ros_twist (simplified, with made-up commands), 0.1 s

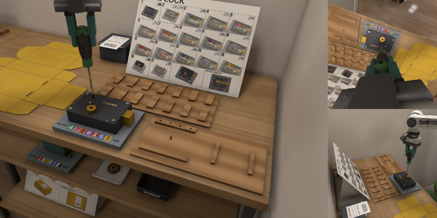R 643 119 1104, 1 0 -100, -54 84 0, 31. Base. Camera 155 -299 1368, 74 31 -60, 41 -91 4

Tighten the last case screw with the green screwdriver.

twist: {linear: {x: 0.083, y: -0.113, z: 0.000}, angular: {x: 0.00, y: 0.02, z: 0.68}}
gripper: {position: 0.022}
cmd_vel: {linear: {x: 0.000, y: 0.000}, angular: {z: 0.00}}
